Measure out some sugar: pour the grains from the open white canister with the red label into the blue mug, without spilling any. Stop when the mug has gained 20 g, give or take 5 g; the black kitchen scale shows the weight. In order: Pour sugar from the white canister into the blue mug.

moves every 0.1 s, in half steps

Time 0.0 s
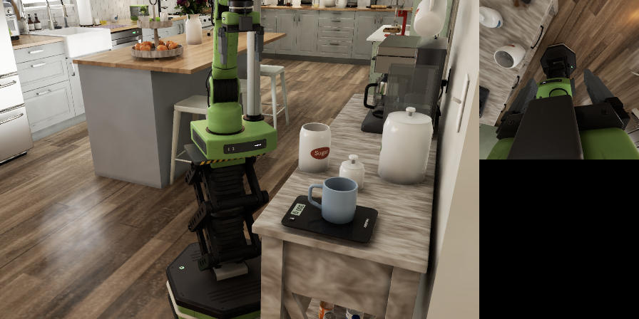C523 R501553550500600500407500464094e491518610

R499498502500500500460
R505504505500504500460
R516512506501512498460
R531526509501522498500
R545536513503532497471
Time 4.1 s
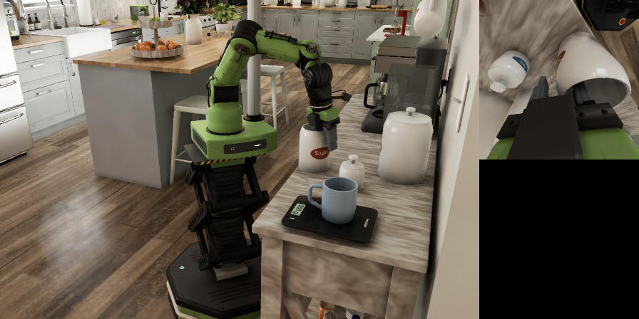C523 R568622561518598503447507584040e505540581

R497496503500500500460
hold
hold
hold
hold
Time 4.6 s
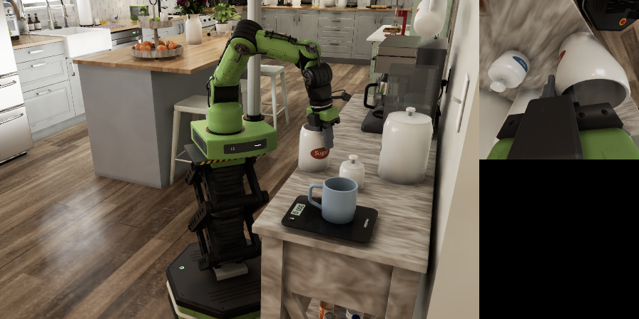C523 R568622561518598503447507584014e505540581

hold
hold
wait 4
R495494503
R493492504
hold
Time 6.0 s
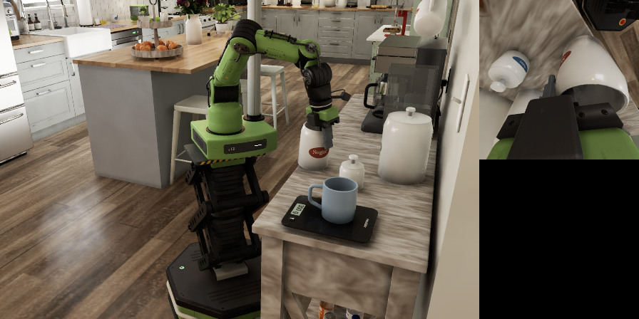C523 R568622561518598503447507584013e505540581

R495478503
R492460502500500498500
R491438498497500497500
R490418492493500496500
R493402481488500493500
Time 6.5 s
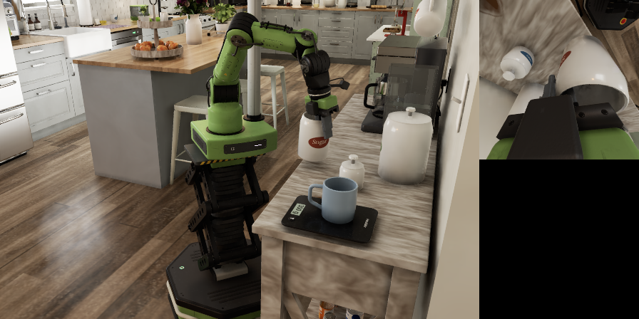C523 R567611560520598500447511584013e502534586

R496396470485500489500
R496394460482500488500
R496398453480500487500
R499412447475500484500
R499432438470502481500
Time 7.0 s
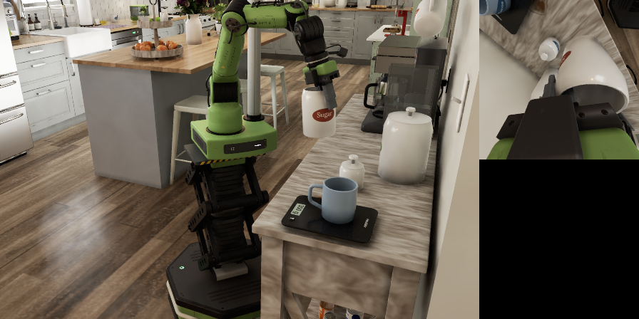C523 R567586549531593483449532580013e498526595

R497460431470502481500
R496482429470500481500
R498494428470500479500e463512474
R499494430470500479500
R497494431470500479500
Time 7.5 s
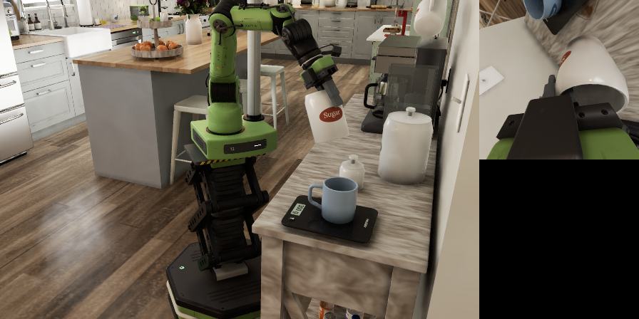C523 R567581530547578458458562567013e489527592

R497494431468500479500
R498494428468500479500
R501492421470500481500
R503488408470500481500
R509484399470500481500
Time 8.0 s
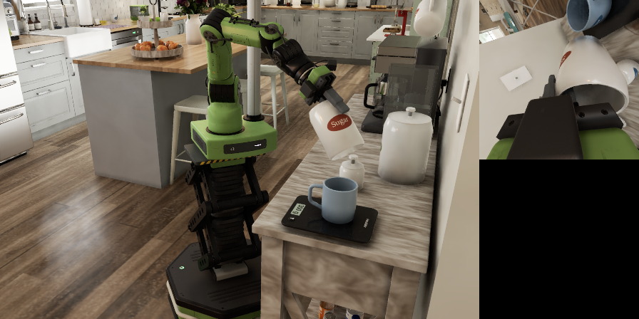C523 R568579509558553439471584546013e484534583

R510482394473500482500
R512482394475500482500
R512490394475500482500
R513502396475500482500
R512516408475500484500
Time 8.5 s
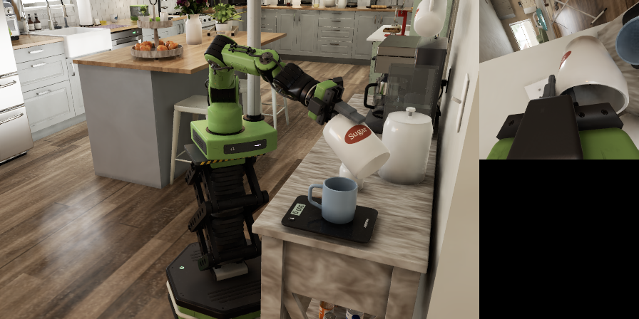C523 R571578480565529429485596525013e488552569

R511526423478500487500
R508526444483502490500
R507520461488502493500
R504508483
R501500498497500497500
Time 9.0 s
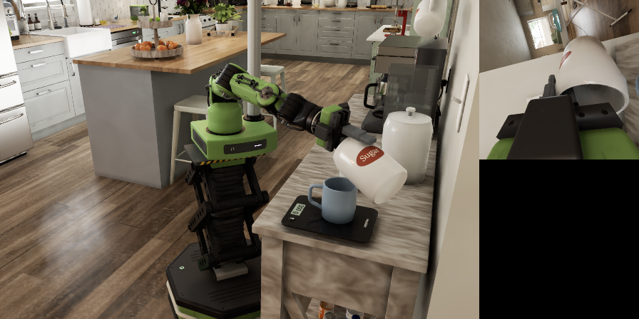C523 R573584466566515426492599513013e496569562

hold
hold
hold
hold
hold
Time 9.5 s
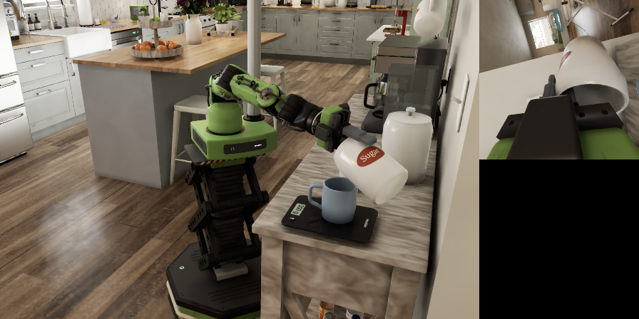C523 R573584466566514426492599512013e496569562

R499496504
hold
hold
hold
R499494504495496497500
R500494506492494494500
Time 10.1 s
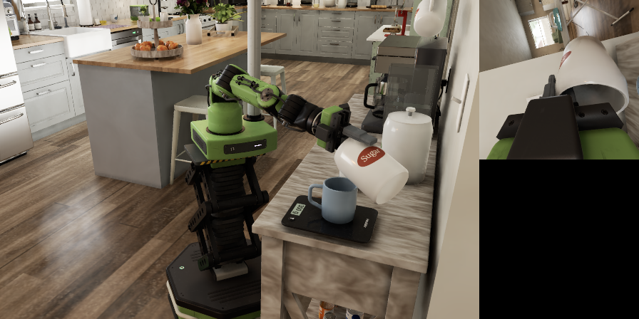C523 R574584466567513427493599511013e495570562

R500496508487492491500
R501494510485490489500
R501496512482488486500
R500494516477490483500
R492496518475494482500
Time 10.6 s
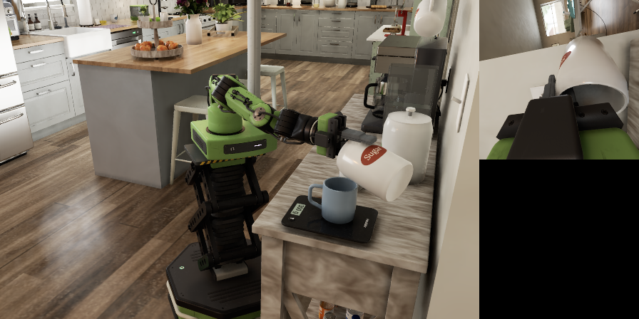C523 R574584468573496432503600497013e492578559

R485496522472496478500
R481498523471498476500
R482500525471500476500
R481496523473500476500
R483494523476500479500
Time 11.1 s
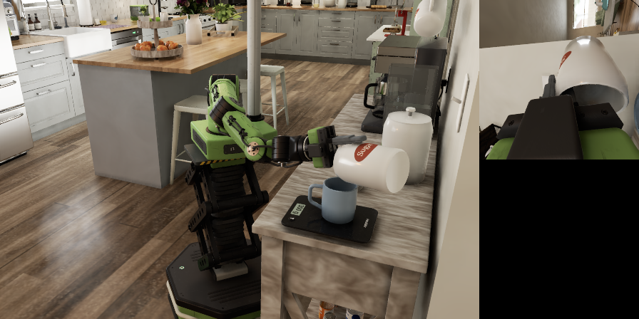C523 R570585474570466438521594473013e491594558

R485492520479500483500
R486490518481500484500
R489490515486500487500
R495490512490500492500
R502486500492500494500
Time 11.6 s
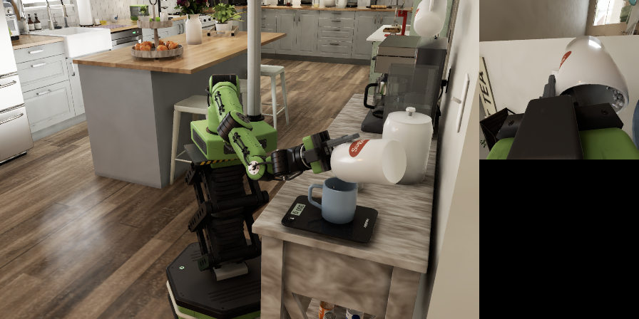C523 R568584477566451443531587461013e496605559

R507486494
R496496509
R476504529
R476502520
R503484497498498499500
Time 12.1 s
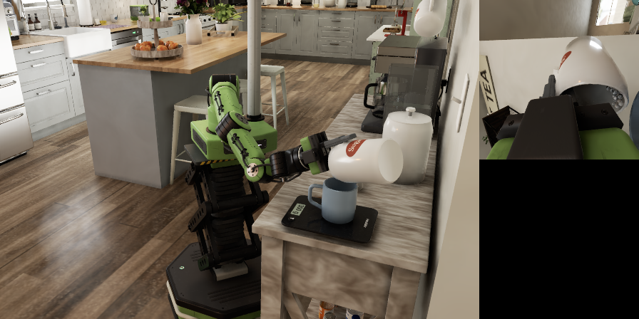C523 R566585478565449444532586460013e495605559

R521478484
R505492503
R477508524
R472504520
R500484500495498497500
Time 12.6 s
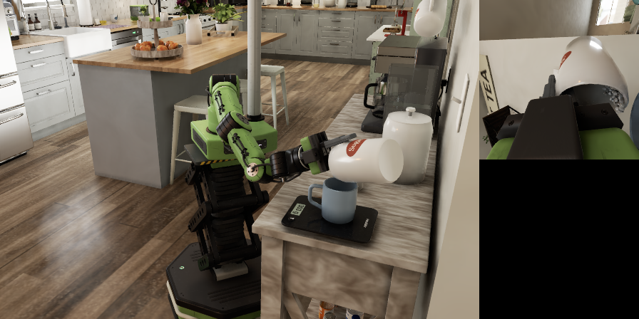C523 R566585478565449444532586460013e495605559

R523474486
R520482497e547520515
R493500512e472474488
R470506520500502498500e443454479
R462512522e450460484
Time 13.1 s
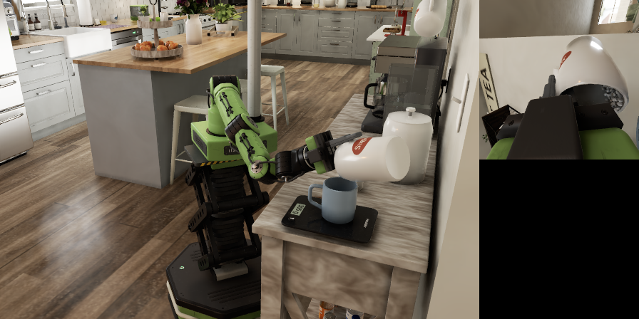C523 R569585478565448445533585459013e499606560

R480494511
R506498490500500500500
R511498470502504500500e554548519
R505498480e541534514
R496486516495498497500e496496499
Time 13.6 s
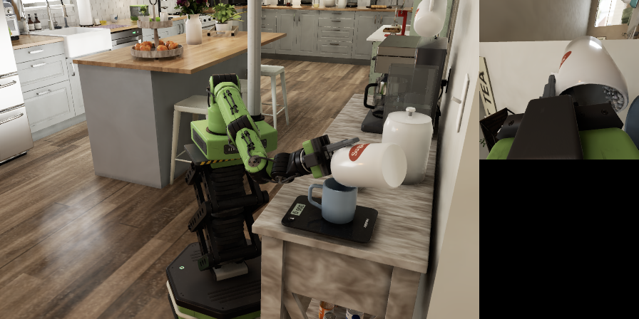C523 R568586475565449443532586460013e503608561

R485488537495498495500e460470488
R484488533495498495500e467474492
R498484509e509506504
R508502475500502502500e544542518
R511494477500502500500e546548519
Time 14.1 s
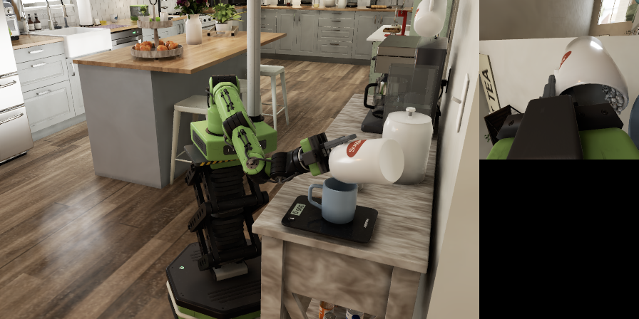C523 R567586476565449444532586459013e501606560

R499492504e508510506
R488488532495498495500e470476489
R481488538e455466487
R491484523e485494498
R504482501e519520510
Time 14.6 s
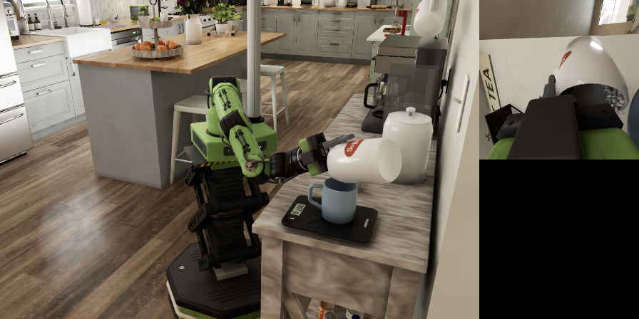C523 R566585479565447445534584458012e497604559

R507488494e528526512
Re514518507
Re505506503
Re503504503
Re503506503
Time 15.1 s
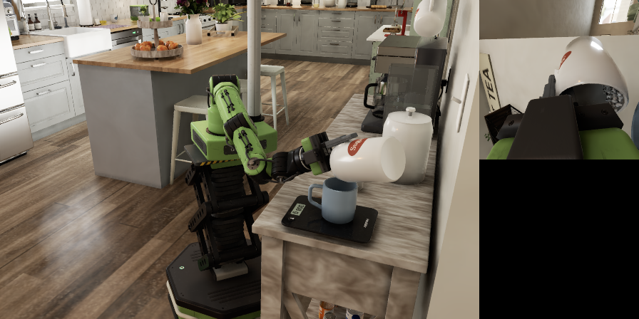C523 R567584477565447445534584458012e500606560

Re503506503
Re503506503
Re503506503
R498492507e503506503
Re503506503
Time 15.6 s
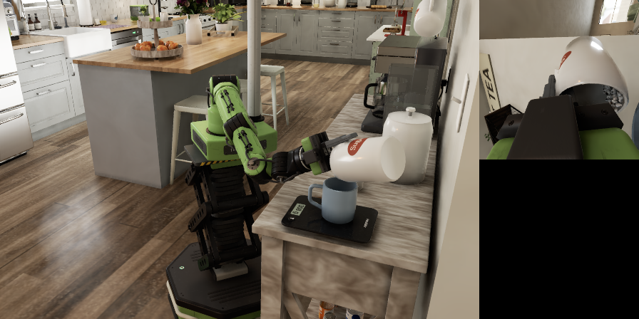C523 R567584477565447445534584458012e500606560

hold
hold
hold
hold
R498508484502504500500
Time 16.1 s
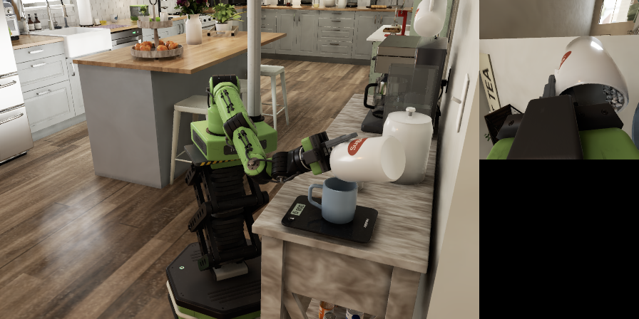C523 R567584478565447445534584458012e500606560

R504496483500502498500e533532514
R499498502500502498500e502494501
R489476536490496494500e467456486
R480490542e457462486
R491490521e487494497
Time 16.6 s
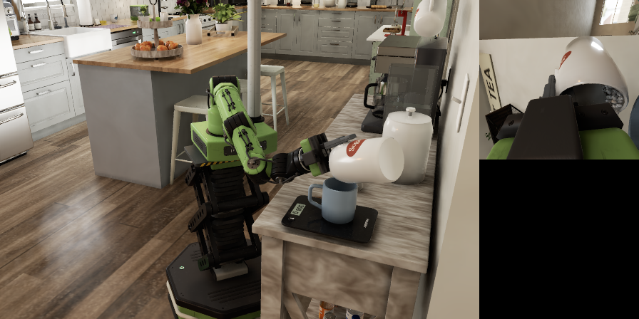C523 R566586479564447445534584458012e498604559

R504488491500500500500e523522511
R514498476502502501500e539536517
R504492493498502499500e520510507
R488490528493500496500e482474494
R481494530e475472492
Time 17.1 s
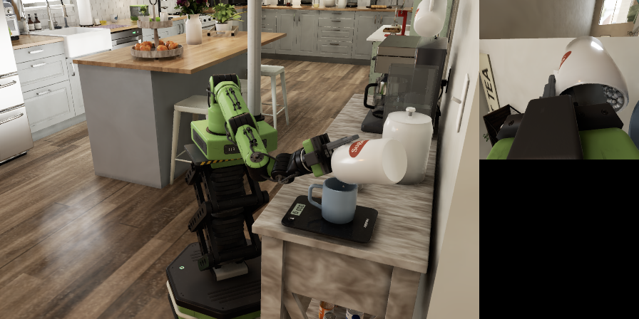C523 R567585477564446445533584457012e501604560

R495488505e505514505
R512484481e537556517
R508504482502502500500e529554515
R496500507e501516504
R485492529497500497500e475484492
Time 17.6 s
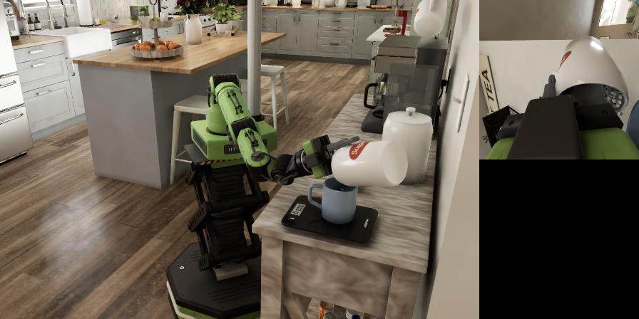C523 R567586475564448444533585458012e503609561

R484482541e462470489
R490486525
R502486501
R508506475502502501500e541542516
R508498473502504500500e539540517
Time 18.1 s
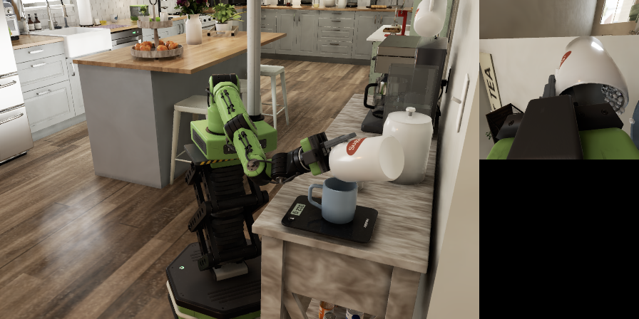C523 R567586476564447444533585458012e502608561

R503486495e519522510
R494490516497500497500e494494500
R486492533495498497500e473476490
R481488538493496496500e462468487
R489486523e483492496
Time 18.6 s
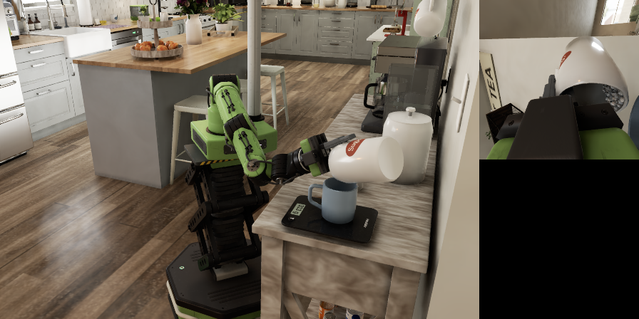C523 R566585479563445446535583456012e499606560

R502488500e517524510
R509482494e531528515
Re517518510
Re505510505
R495494505500502498500e501506504
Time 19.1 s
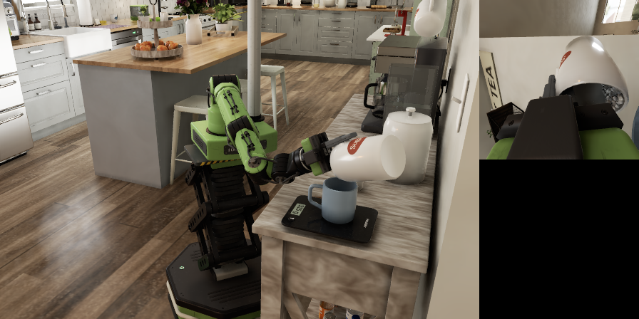C523 R567584478564445447535583456012e502609561

Re501504504
Re501506504
Re503506503
Re503506503
Re503504503
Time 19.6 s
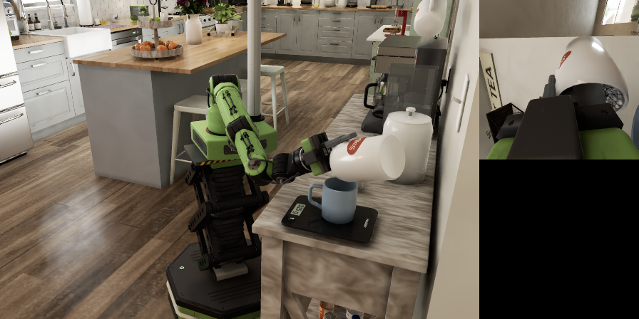C523 R567584478563445446535583456012e502609561

Re503506503
Re503506503
Re503506503
Re503506503
Re503506503
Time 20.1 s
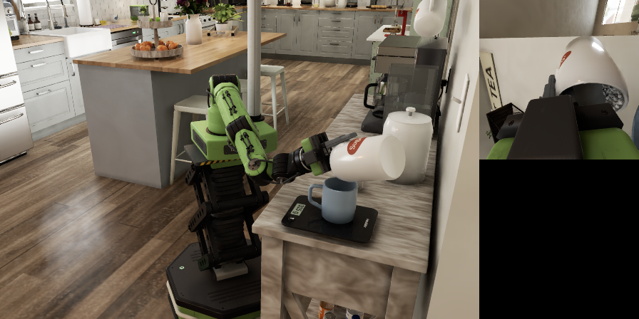C523 R567584478563445446535583456012e502609561

Re503506503
Re503506503
Re503504503
Re503504503
R497494505e503506503
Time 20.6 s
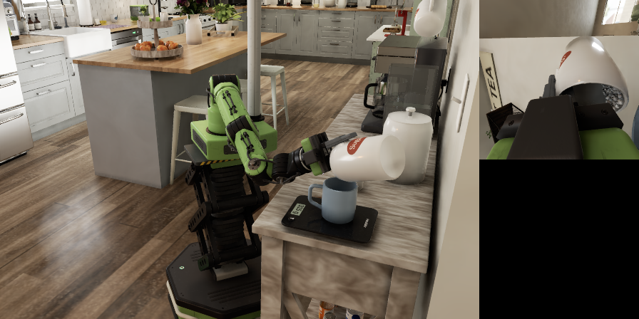C523 R567584478563445446535583456012e502609561

R499506488504502501500e510508506
R504496484502502500500e518506506
R498484509495500497500e502488500
R485492537493498496500e474464488
R485492529e480478493
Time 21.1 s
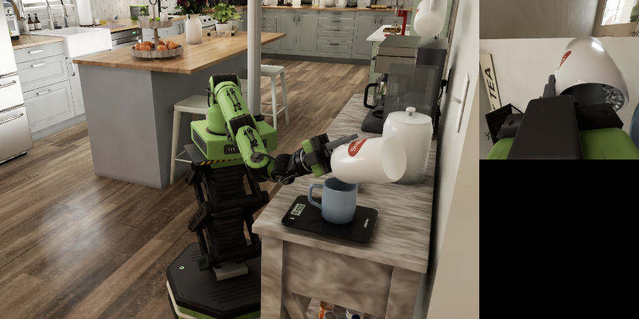C523 R567585478563445446535583456012e501605560

R501490496500500498500e513522509
R509482485498500499500e524528512
R498496515e496492499
R483500529497500497500e479468491
R488490518e493492498
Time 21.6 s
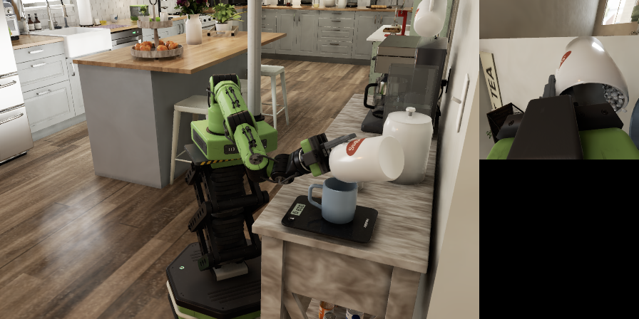C523 R566585479563444446535582456012e500602560

R502488500e510524508
R505488497e510518508
R500496502e503510505
Re502506501
Re502506501
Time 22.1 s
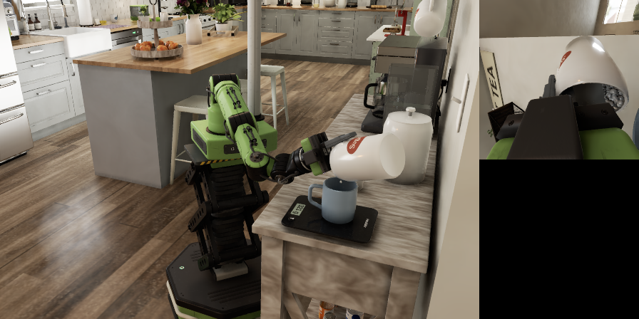C523 R567584478563444447536582456012e502605560

Re500504502
Re502506501
Re501510504
hold
hold
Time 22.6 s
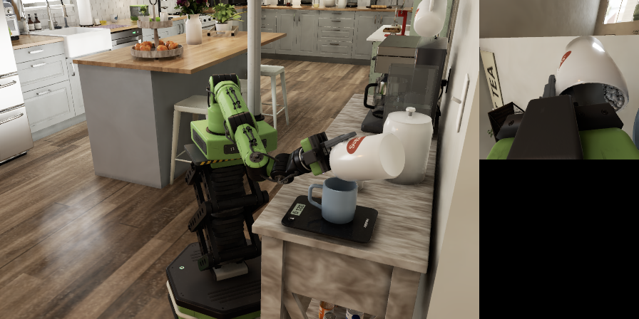C523 R567584478563444447536582456012e502605560

R500496500502500501500
R503496497508500506500
R508496492513500511500
R512496489519500516500
R516496483524500521500
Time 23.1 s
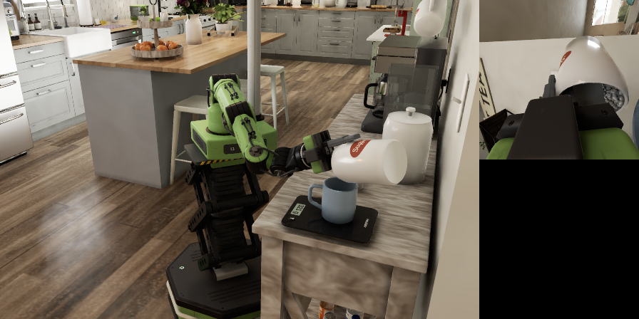C523 R569585476567455441528589465012e499593559

R518492481528500522500
R518492481528500522500
R516492481529500524500
R514492484529500524500
R514486488529500524500
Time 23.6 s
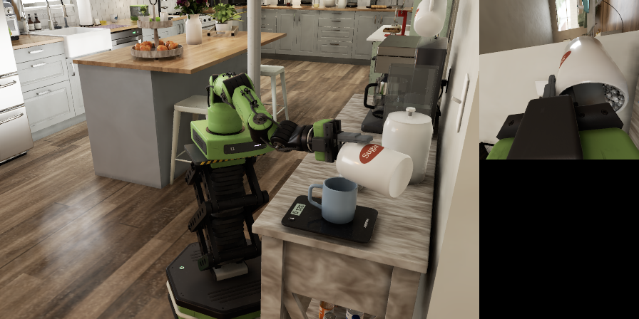C523 R574584470574488434508599491012e499574561

R509482504526502522500
R504474522526502522500
R497470538528502522500
R493466547529502524500
R493470555529502524500
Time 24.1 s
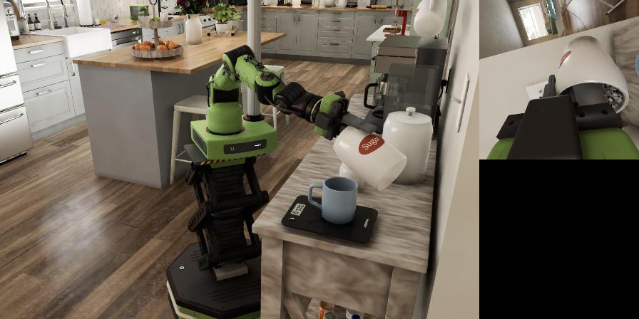C523 R575579476572522434486597518012e500554569

R492478558528502522500
R491486562528502522500
R490492565529502524500
R490496567531502523500
R490498567530502521500
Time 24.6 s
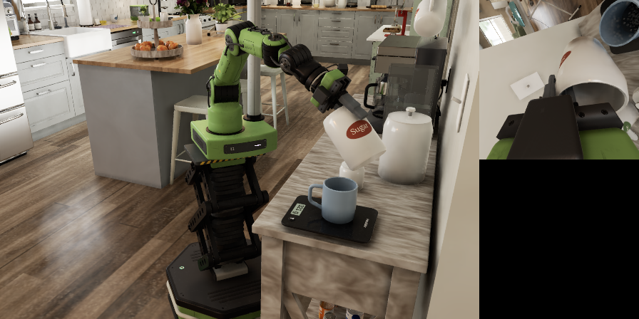C523 R573577492562554444467583544012e502539580

R490496567528500522500
R488496567529500524500
R487496571531502523500
R489496577530502521500
R488498592530502521500
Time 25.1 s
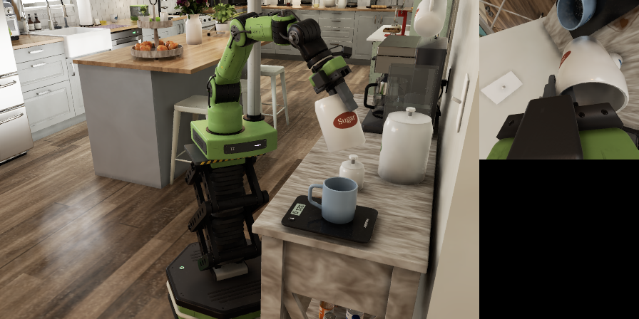C523 R571577510548579461453560565012e506534587

R488498606528502520500
R488500616526504520500
R489504620525504518500
R491512618525502518500
R491524610525502516500
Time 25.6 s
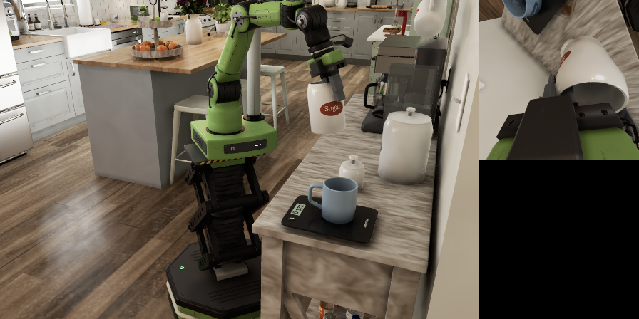C523 R569578539532593480448535578012e507525600

R494552588519502512500
R498582565512502507500
R497600546507500504500
R499602537507500504500
R500600533
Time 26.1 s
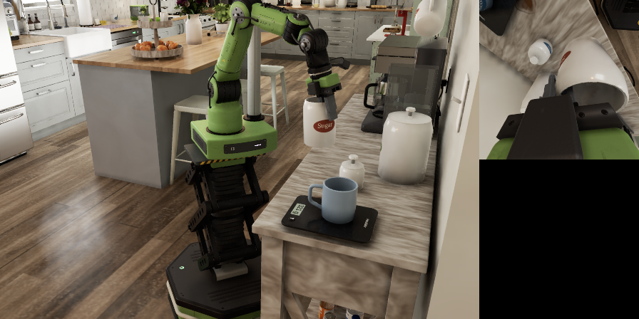C523 R569600555526596489448523582012e507524603

R501594529505500503500
R501578518
R501558506
R500540500
R500526500
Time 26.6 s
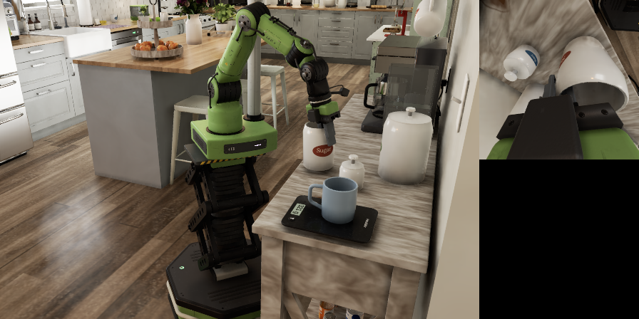C523 R570620559525596491448521582012e511528597

R499512502
hold
hold
hold
hold
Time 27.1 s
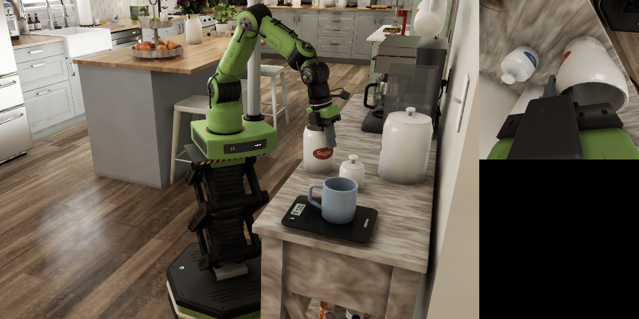C523 R570621559524597491447521582012e512529596

hold
hold
R496494501498500499500
hold
R498496500
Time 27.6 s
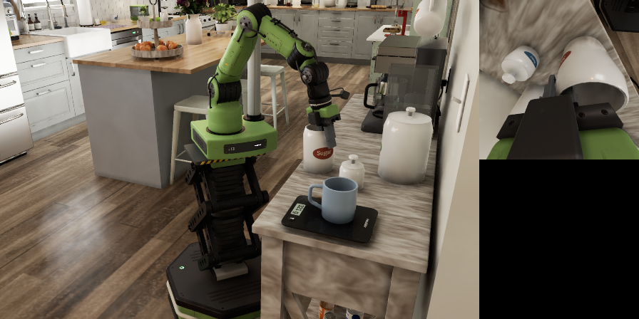C523 R570621559524596490448522582012e512529597

hold
hold
R496494501498500499500
hold
hold
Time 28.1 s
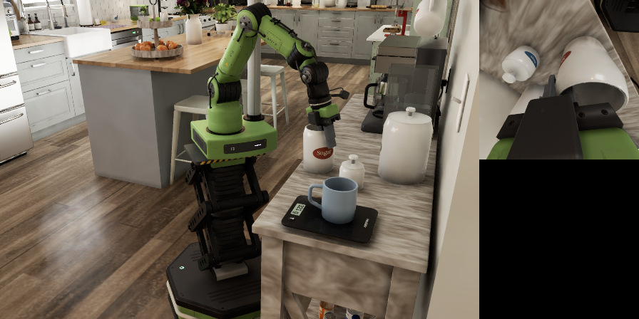C523 R570621559525596489448523582012e512529597

hold
R498498500502500500538
hold
hold
hold
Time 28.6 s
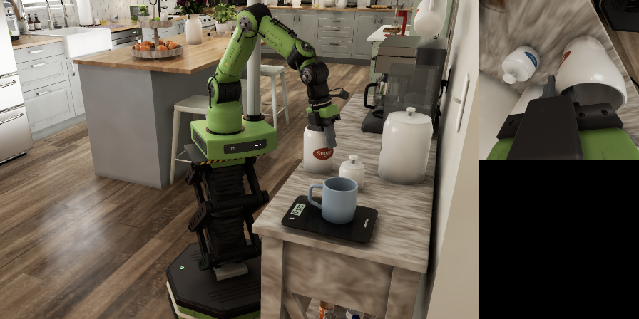C523 R570621558525596490448522582022e512529597

hold
hold
hold
R495490503502500501500
R493476504505500503500
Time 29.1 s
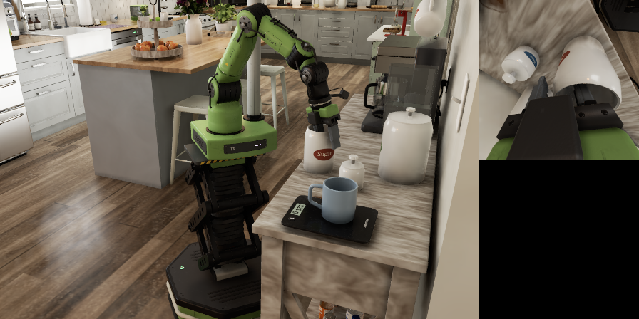C523 R570621559524597491448521582050e511529597

R491452504
R487430505
R485414506
R483410504
R486420503
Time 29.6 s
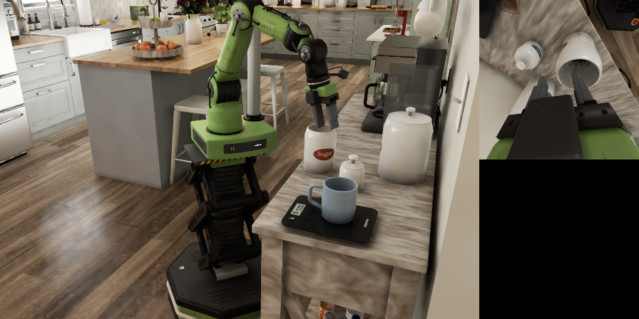C523 R567603560524597492447520583050e506523604

R488438503
R492462502
hold
R499496502
hold
